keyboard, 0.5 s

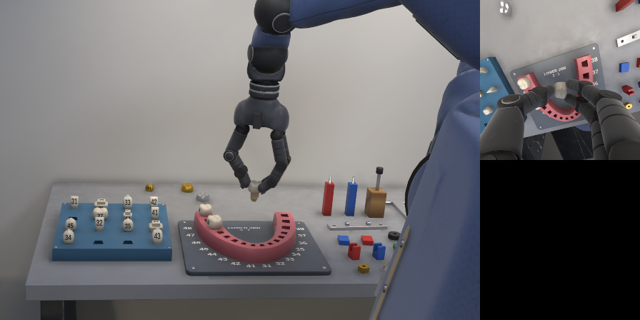R 66 493 1458, -2 100 1, 97 2 -22, 17, tips 0 -21 177, 15 19 178, -15 19 178. Base. Camera 1420, 2 30 95, 100 -7 0

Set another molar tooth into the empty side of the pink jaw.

> d63 f24 w29 q13 x15
